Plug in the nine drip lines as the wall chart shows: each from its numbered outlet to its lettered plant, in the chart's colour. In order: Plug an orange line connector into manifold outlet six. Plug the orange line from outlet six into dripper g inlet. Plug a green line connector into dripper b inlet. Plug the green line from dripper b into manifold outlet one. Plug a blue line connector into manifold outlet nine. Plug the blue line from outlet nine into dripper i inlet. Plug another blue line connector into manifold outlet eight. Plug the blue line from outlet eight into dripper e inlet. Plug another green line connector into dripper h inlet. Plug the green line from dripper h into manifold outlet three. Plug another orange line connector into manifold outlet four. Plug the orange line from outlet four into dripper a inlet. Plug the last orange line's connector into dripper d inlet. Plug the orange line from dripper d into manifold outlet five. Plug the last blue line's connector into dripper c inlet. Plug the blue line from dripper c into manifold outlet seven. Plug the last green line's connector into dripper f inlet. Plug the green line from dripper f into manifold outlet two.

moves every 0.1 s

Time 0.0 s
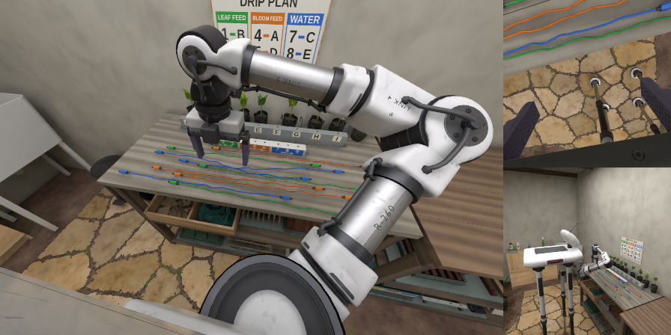C548 R481577322500600500598500479110e566538295 E513548

hold
B499503503
B497511509
B494519515
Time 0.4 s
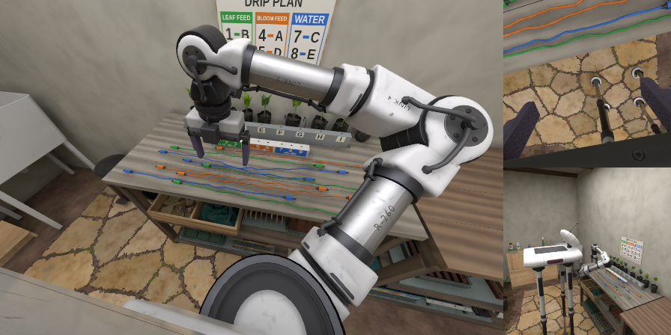C548 R481577322500600500598500479110e567538295 E513548

B493521517
B494517514
hold
hold
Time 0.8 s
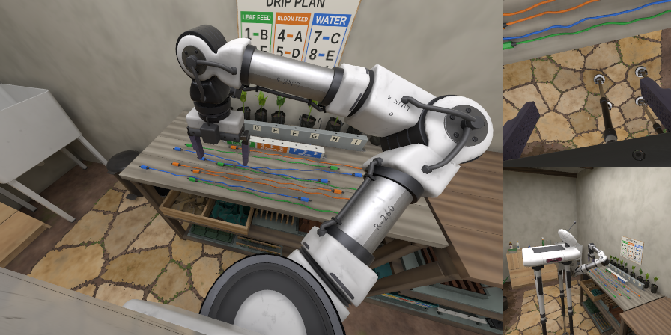C548 R481577322500600500598500479110e566538295 E513548

hold
hold
hold
hold
hold
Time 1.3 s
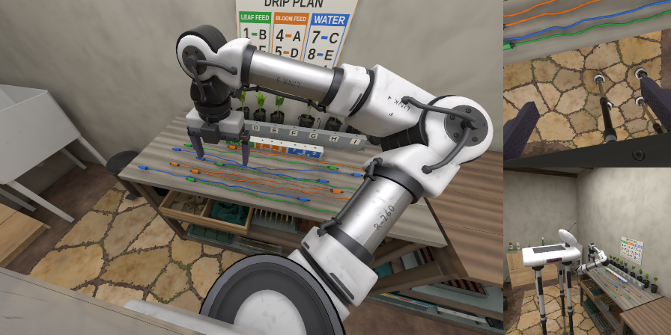C548 R481577322500600500598500479110e566538295 E513548

R500499500
R500495500e500495500
R500487500e500487500
R500479500e500480500
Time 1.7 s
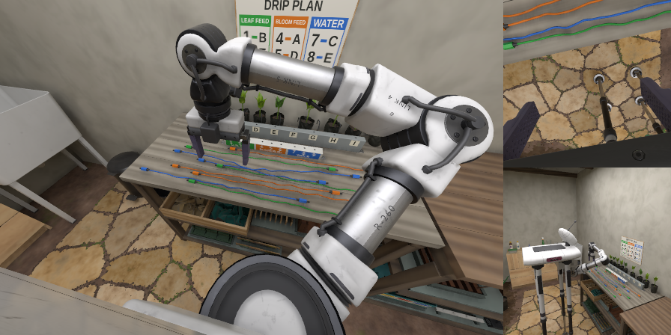C548 R481577322500600500598500479110e566539295 E513548

R500474500e499477500
R500474500e499477500
R500478500e500478500
R500479500e500478500
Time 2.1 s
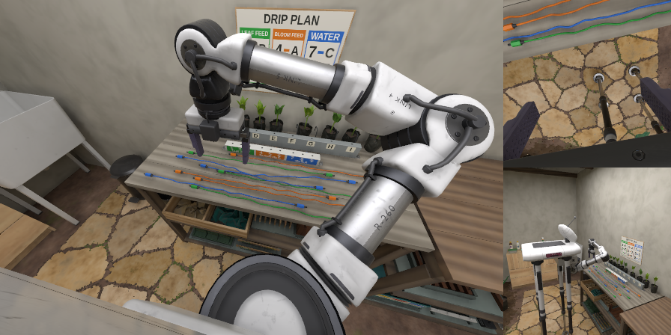C548 R481576322500600500598500479110e566539295 E513548

R500479500e500478500
R500483500e501480500
R500491500e501487501
hold
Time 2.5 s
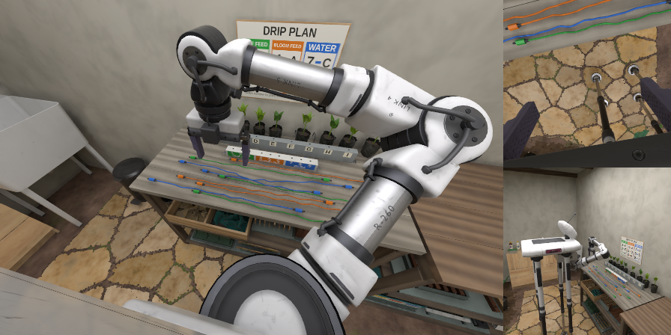C548 R481578322500600500598500479110e566539295 E513548

hold
R500500500
hold
hold
E490489
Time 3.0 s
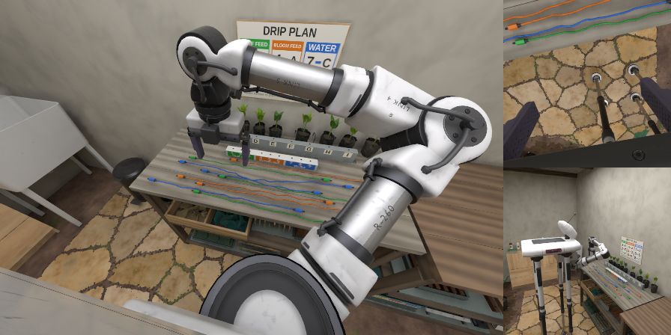C548 R481578322500600500598500479110e566539295 E513548

E470469
E452450
E449446
E464462
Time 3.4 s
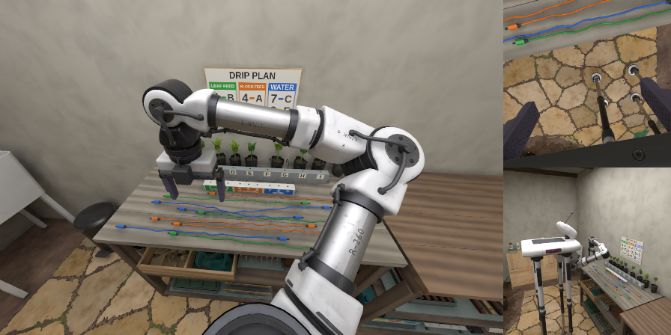C537 R464583315500600500600500497110e552544304 E502537

hold
hold
hold
hold
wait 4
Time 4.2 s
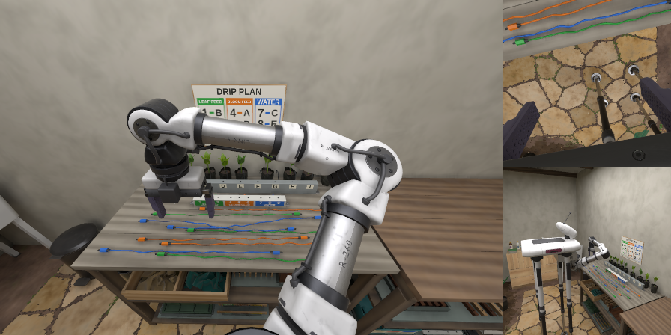C534 R460584313500600500600500501110e549545306 E500534

R500499501500500501500
R500499503499501502500
R500499505498501504500e506502496
R500499506498501505500e508502495
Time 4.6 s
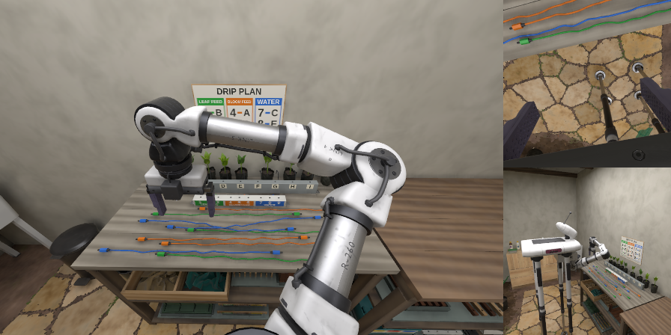C534 R460583314496600498600504500110e550545305 E500534

R500498507498501506500e509504495
R498497508498502508500e510505495
R495496508498502510500e511506494
R492496507498501511500e510505494
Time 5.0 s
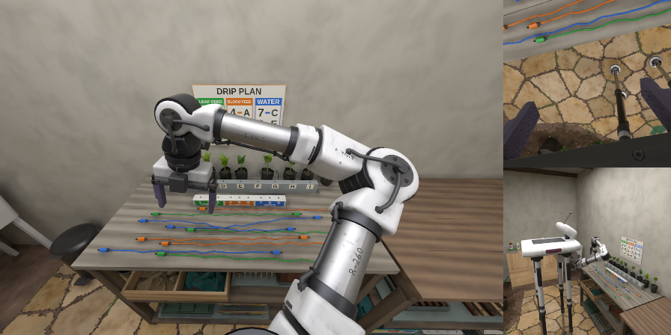C534 R459582318483598495599517497110e554547303 E500534

R489496506497501512500e508505495
R486495505497501512500e507504497
R483494503498501513500e505504498
R479494501498501513500e504503498
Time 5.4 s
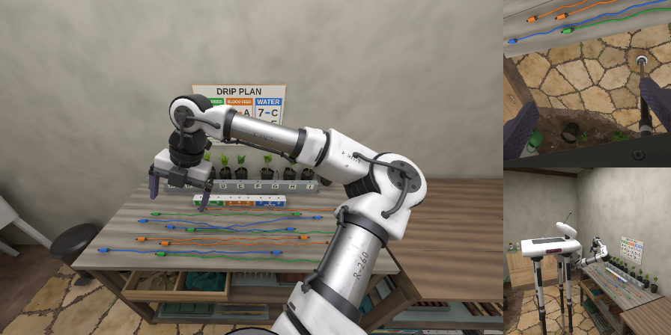C534 R452580319465593492594534495110e557549301 E500534

R476493499497501514500e502503500
R474491498497501515500e501502500
R472489497497501515500e500502501
R470488496497501516500e498502502
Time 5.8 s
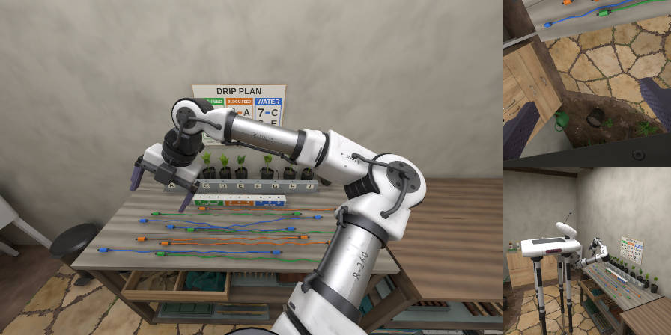C534 R440575318446583488584553491110e557550301 E500534

R468486495496501517500e498502503
R468484495496502517500e497501503
R467481495496502517500e496501504
R467479496495503518500e496501504
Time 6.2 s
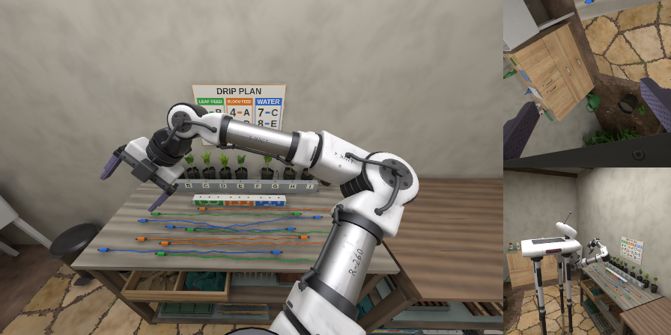C534 R426568316427566485568572485110e556550303 E500534

R468477497494503519500e497501504
R470474498494504520500e497502504
R471472500494505520500e496502504
R473471503493506520500e496501504
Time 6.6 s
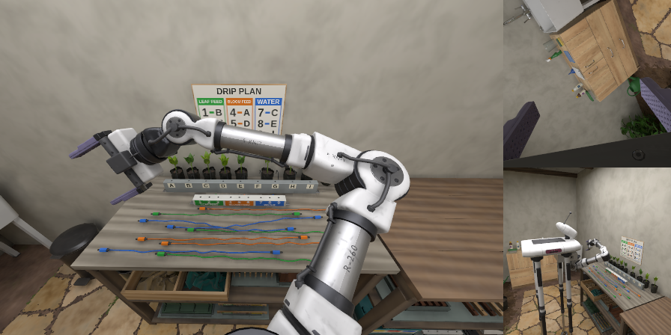C534 R413557315410541485544586474110e553550305 E500534

R475469505493507520500e496500504
R479468508492508520500e495502505
R482468511492509521500e495503505
R485468515492511521500
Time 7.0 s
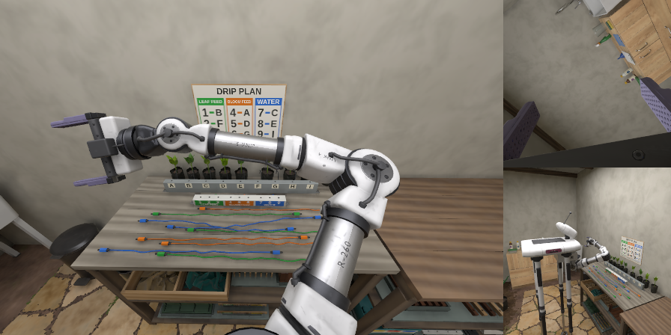C534 R404543319401511494512591460110e551550307 E500534

R488469519491512520500
R492470522491512520500
R497472525490514520500
R502476529490515519500e494500504
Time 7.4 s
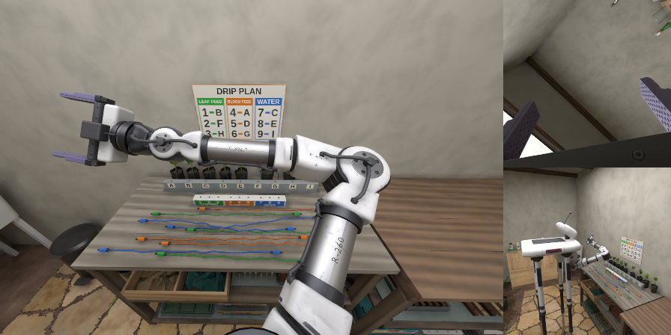C534 R401531329403482514478582448110e548550308 E500534

R506479531490516518500e493503506
R510483535489518518500e493502506
R515487536488519518500
R519490536487519518500
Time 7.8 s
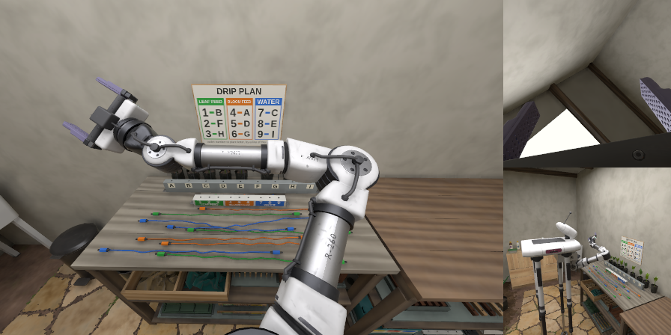C534 R406524344417463543444562446110e545551311 E500534

R522492537484519519500
R525494538480518522500e485502509
R527496538474516529500e482502511
R526496536469511538500e476505514
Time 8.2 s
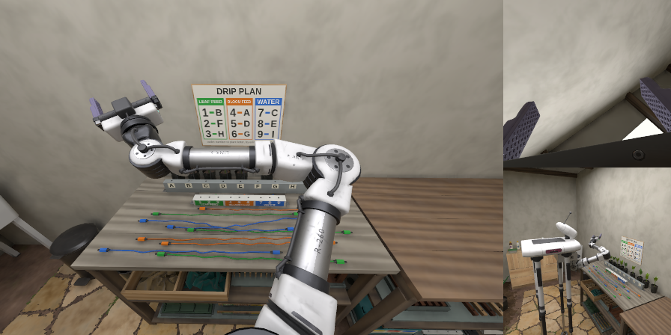C534 R417521361447458574416517449110e540552315 E500534

R519496532466505544500e472508516
R512497526467501547500e471509516
R507499521470499547500e471510515
R502502517472498547500e471509513
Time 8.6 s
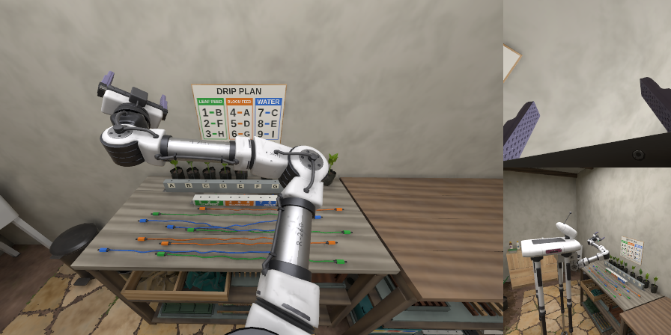C534 R421521372472472592432438461110e528556321 E500534

R499506514473498547500e471508511
R497508511474499546500e471509510
R496510509475501546500e471509509
R495512506475503546500e470509508
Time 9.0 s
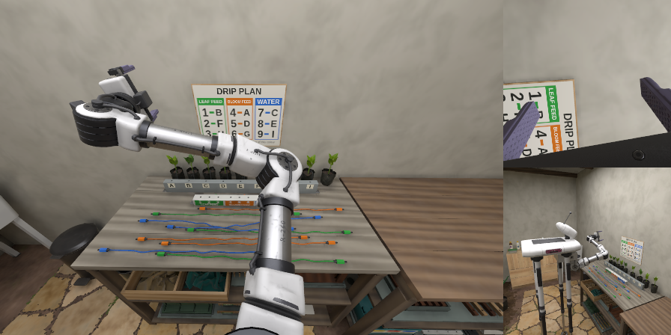C534 R420525376483496599492401494110e516560325 E500534

R494510503476504546500e470510507
R495506501477506547500e470509505
R498498500478509549500e470506503
R504486499479511552500
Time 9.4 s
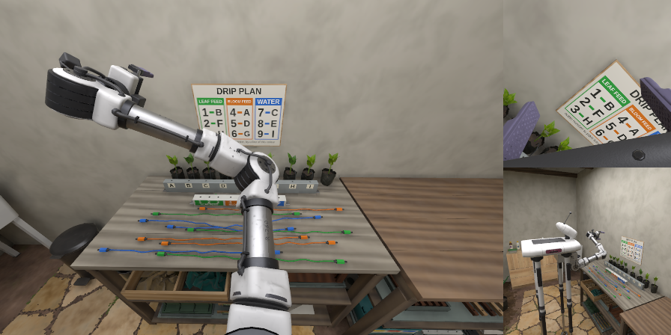C534 R419526377487521597560424524110e503564328 E500534

R514471501482512554500
R526462506485513552500
R536461510487513547500e481502499
R542467514488513543500e482504499
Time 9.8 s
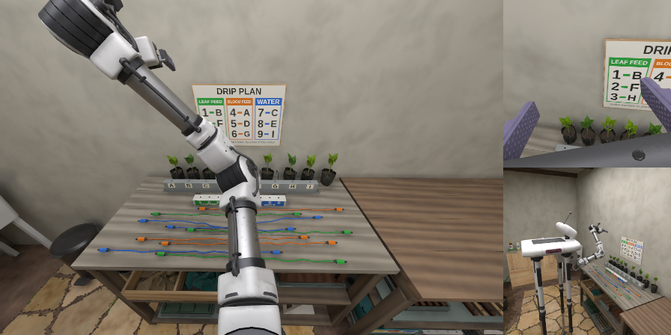C534 R431511380484534593598492519110e492566328 E500534

R544477517487513541500e485504499
R543487520486513540500e487504499
R541497521485513538500e484506498
R535504520484512535500e482505497
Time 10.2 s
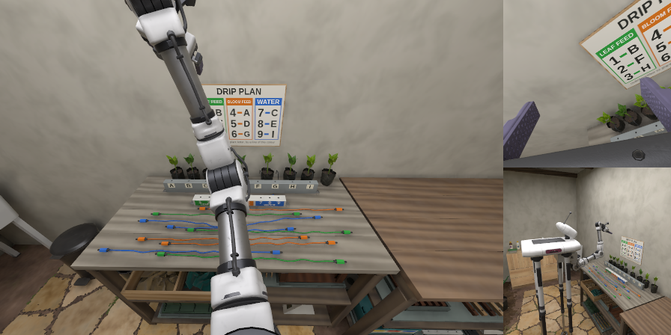C534 R448507388478545587586550496110e485567327 E500534

R526506517485510533500e479502496
R516503512488509531500e473500494
R505499507491508528500e465498490
R494494503494506525500e460495486
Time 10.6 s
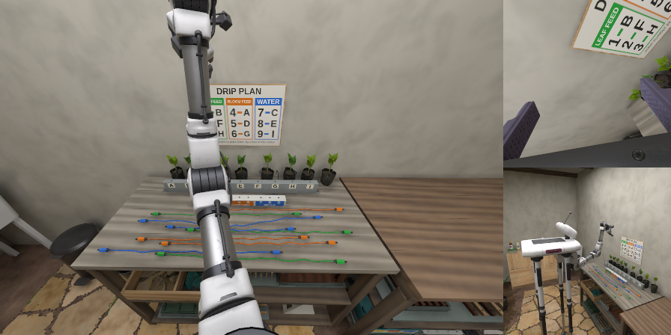C534 R453508393466548581555580475110e473568324 E500534

R488491499496505521500e458492482
R486491496498504518500e458491479
R485494495498504515500e459492476
R484498495497504513500e462491475
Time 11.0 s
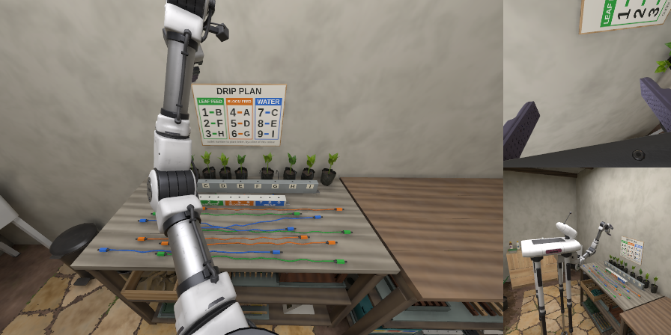C534 R446506392458543580531590468110e455564315 E500534

R483504496496503512500e463492473
R483510496495503511500e466492473
R481516496493502509500e468493470
R480520496492502507500e472492471
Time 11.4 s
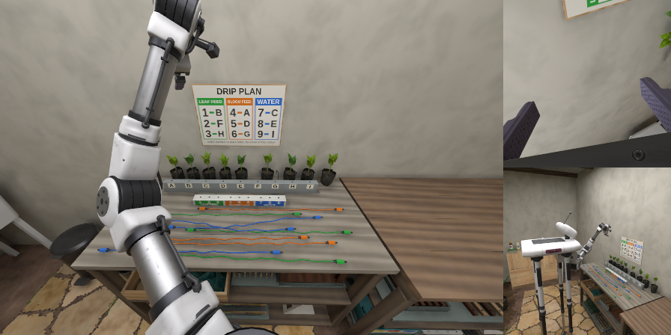C534 R438512390454544577516590459110e441561303 E500534

R478524496491502506500e475494472
R477528495489502505500e477493471
R477532493487501505500e479491469
R479535491486501505500e483489472
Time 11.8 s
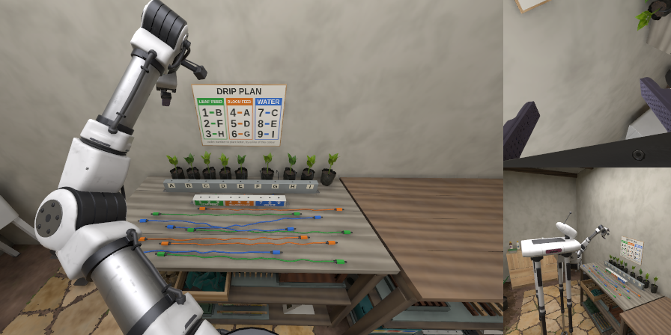C534 R428524387451552570508582444110e431558290 E500534

R483537491484503506500e487488474
R488535491482504506500e492486478
R493532491481504507500e497484484
R498529491480505507500e501483490
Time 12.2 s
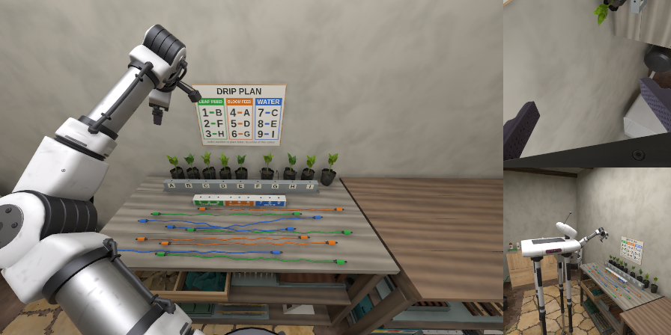C534 R424539383449564557497564424110e427552281 E500534

R501525491480506508500e504482493
R503521491480506508500e507482496
R505517491481506508500e509483499
R507514491482506507500e510483501
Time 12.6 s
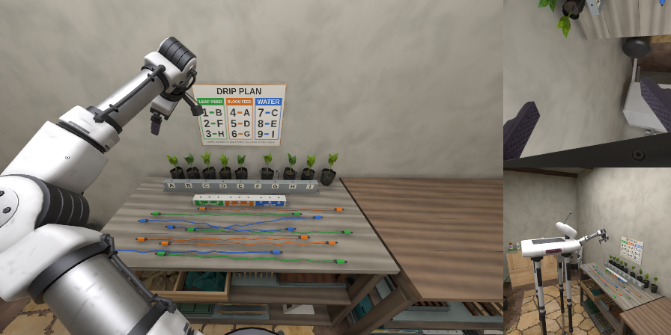C534 R425548379445573541483539409110e429545279 E500534

R506511492483506506500e510484501
R505508492485505506500e509486501
R505505492487505505500e508488500
R506504493488504504500e508490501
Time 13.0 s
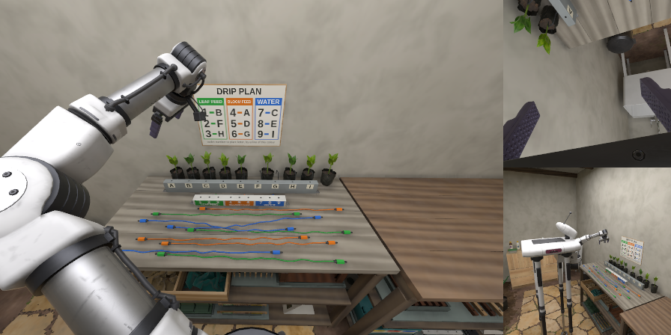C534 R428551376442576530473516405110e433538279 E500534

R505503494490503504500e508491502
R504502495491503503500e507492501
R502501495493503502500e505493500
R501501496495502502500e504495500
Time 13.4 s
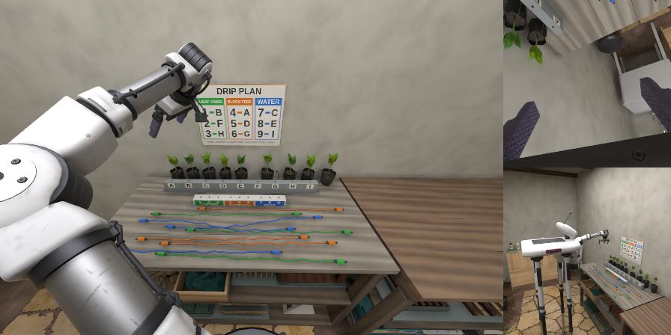C534 R429552374440577523468504405110e436535280 E500534

R501501497496501502500e503496501
hold
R500500500499500500500
hold
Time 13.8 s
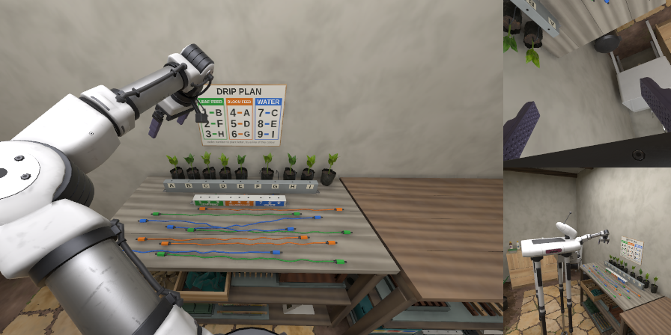C534 R429552373439577521468500405110e437534280 E500534

R500500500
hold
R500500500500500500460
R502509501500501500460e495509503
R506522502500501500460e490520506
R510539503500501500460
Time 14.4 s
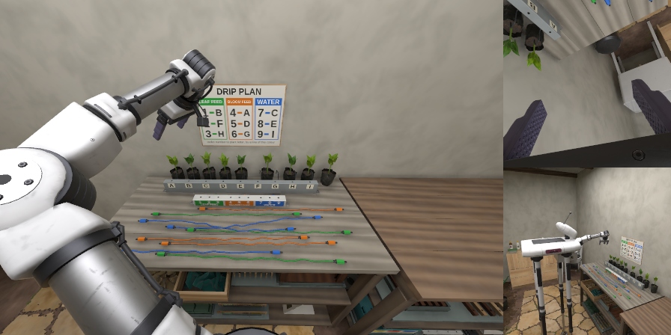C534 R431556373439577521467500406086e435538281 E500534

R514553504500501500460
R516562505500501500460
R517566505500501500460e491527509
R517567505500502500466e495521508
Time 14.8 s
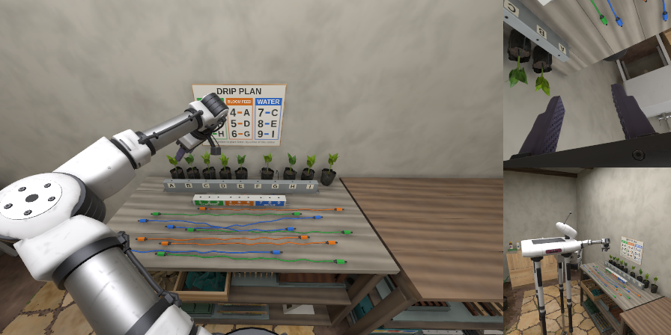C534 R437582375439576522466500406045e430550285 E500534

R516567504e497520509
R516566504500502499500e498525512
R516567505500502499500e498531514
R516567505500502499500e500533515
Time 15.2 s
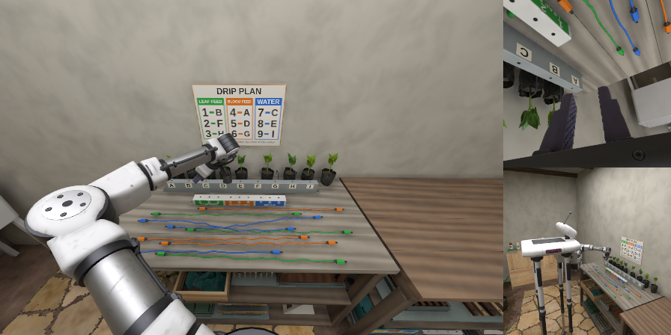C534 R444611378440577524463500407025e429560290 E500534

R516567505500502500500e503532516
R515563504500502500500
R513556503
R509544502500501499500
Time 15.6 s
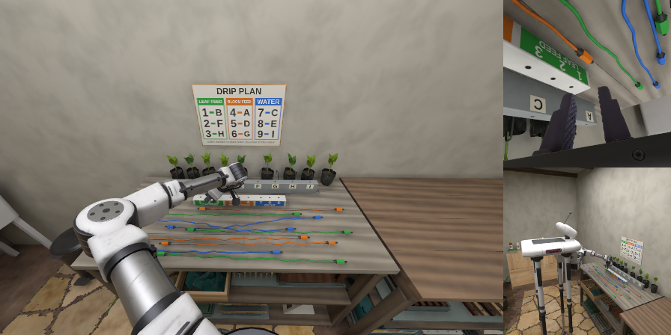C534 R450638379441577525461500408025e431574296 E500534

R507531502
R504517501
hold
hold
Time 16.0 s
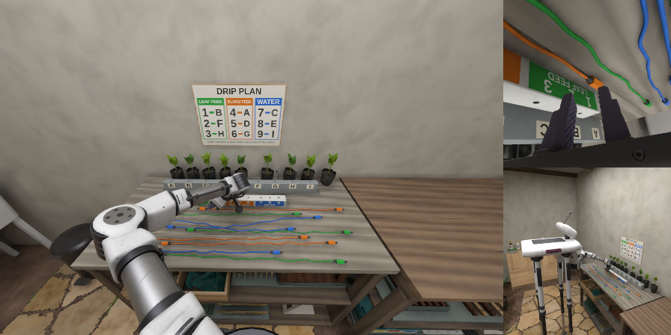C534 R452647380441577525461500408025e432580298 E500534

hold
hold
R490503503500498500504
R481507505500494500500
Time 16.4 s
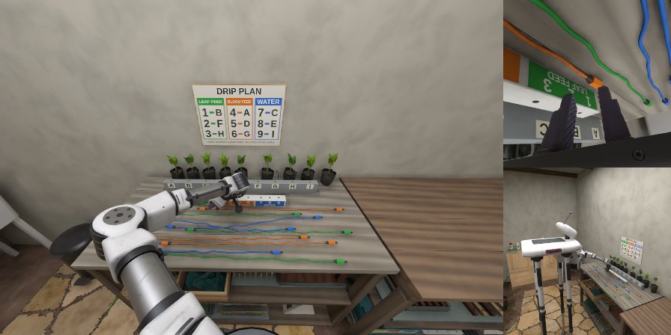C534 R451647381441577525462500408025e432580298 E500534

R474512506500491500500e502507503
R472516507500491500500e503507504
R477519506500494500500
R486521504
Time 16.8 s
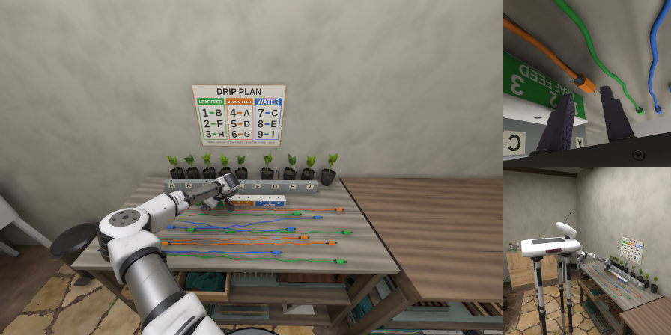C534 R440654383439577517473500404029e432584299 E500534

R494516502
R498511500
R500505500
hold
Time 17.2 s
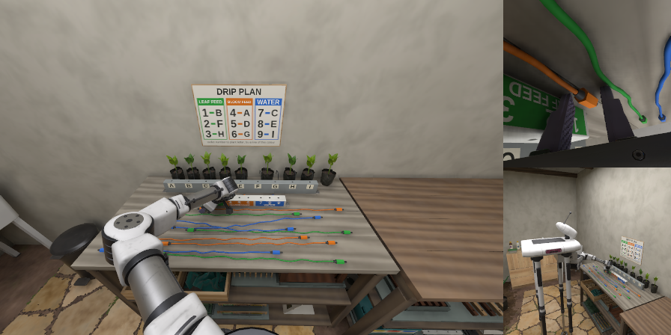C534 R438659384438577517473500404029e433587299 E500534

R500503500500500500471
hold
hold
hold
hold
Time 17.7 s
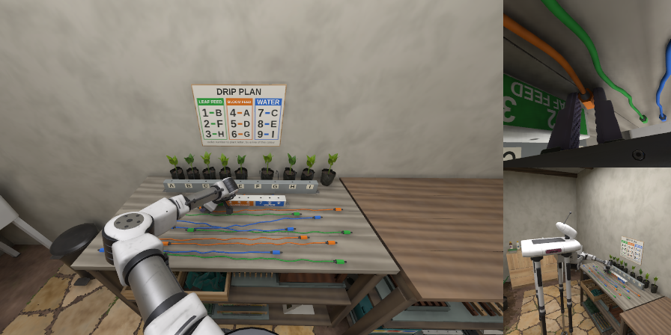C534 R438659384438576518473500404015e433587299 E500534

hold
R500501499
R501496498
R502490498
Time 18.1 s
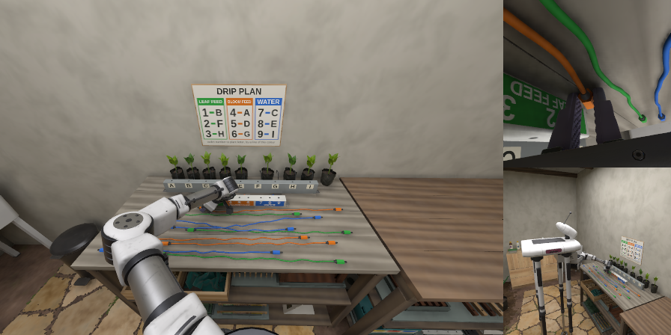C534 R439658383438577517473500404014e433586299 E500534

R503483499
R504482499
R504485499
R503491499
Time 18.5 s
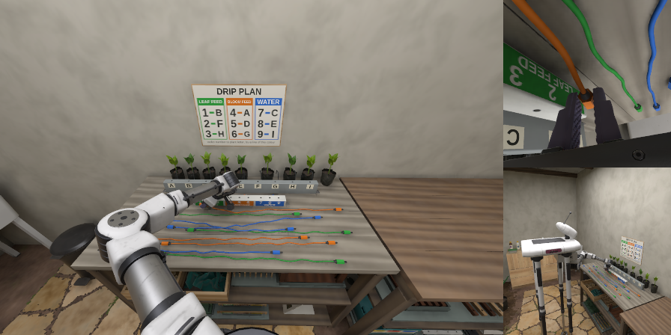C534 R440651383438577517473500404014e432583298 E500534

R501496500
hold
hold
hold
R500487500
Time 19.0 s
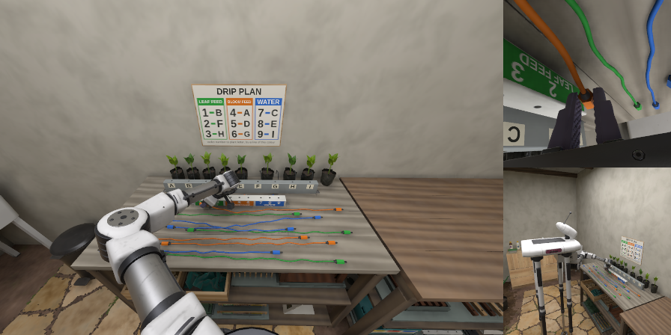C534 R440650383438577517473500404014e432582298 E500534

R501474500501498499500
R509470499506491492500e496487494
R518474499511485485500
R524479500514481481500
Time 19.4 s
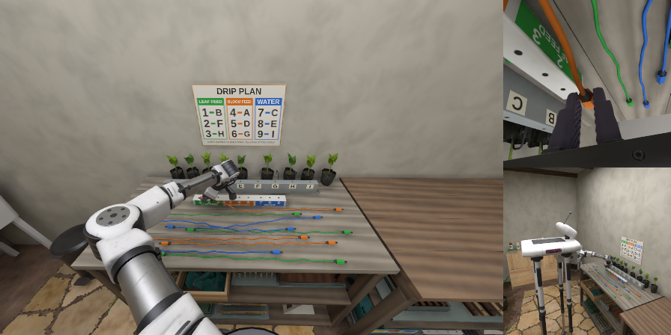C534 R444639383445582517485511402014e431578297 E500534

R528485500515480479500
R531489500515479479500
R530490500515479479500
R529491500515480479500e494514492
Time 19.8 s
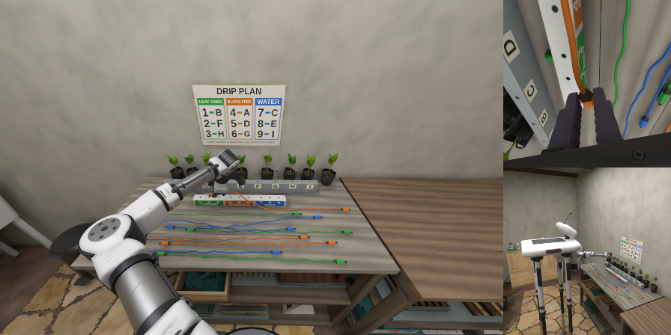C534 R457633383466591524523532408014e428584294 E500534

R529491501515480480500e494516491
R529491501515480480500e496519493
R528491502515480479500
R528490502516480479500
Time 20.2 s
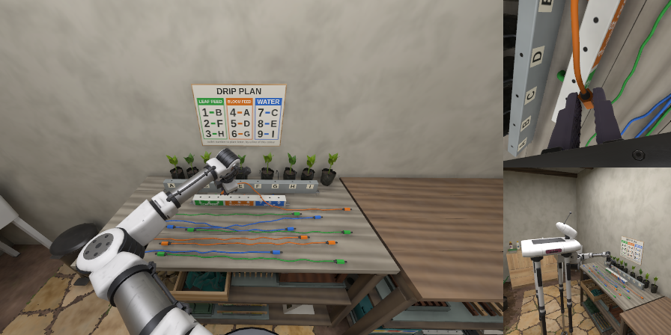C534 R469629384485591537559539429014e427592291 E500534

R527489502516479479500
R527489502515479479500
R528489503515480479500
R530491504515480479500
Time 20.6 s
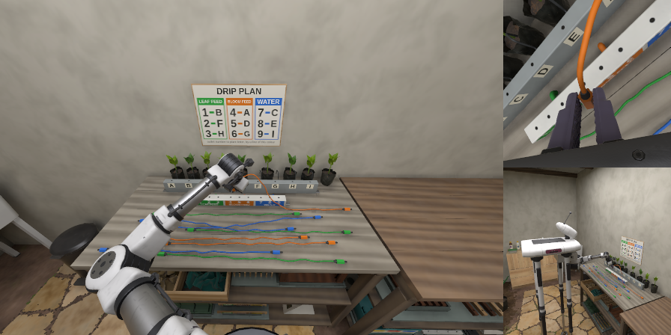C534 R481624385497583555587529461014e427604288 E500534

R530494505516480479500e510529500
R526505509516479480500
R520516514515481481500
R512528516510487486500
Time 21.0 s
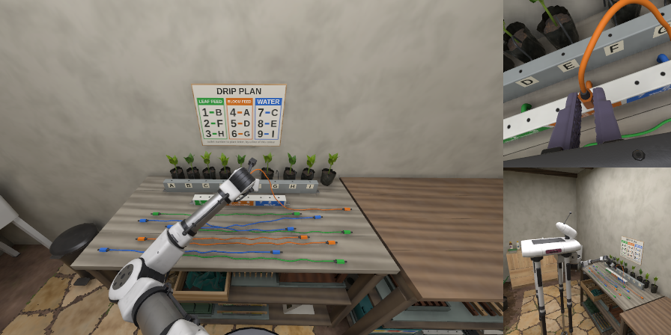C534 R492626389500568573600506494014e433619288 E500534

R505532516505493493500
R501528513502497497500e508516496
R500519508e503507497
R499509504
